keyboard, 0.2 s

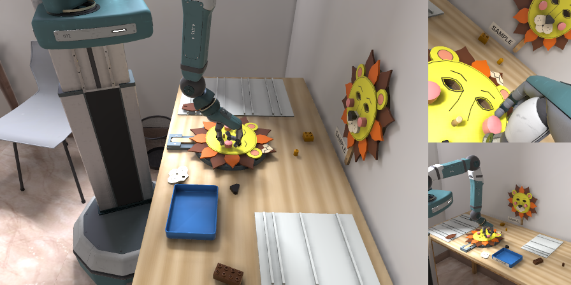R 51 642 804, 0 100 0, 97 0 -24, 16, tips 14 25 124, 15 69 126, 6 43 74. Base. Camera 695, 0 62 78, 100 0 0

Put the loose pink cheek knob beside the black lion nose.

> r1 x2 index 0 -1 0
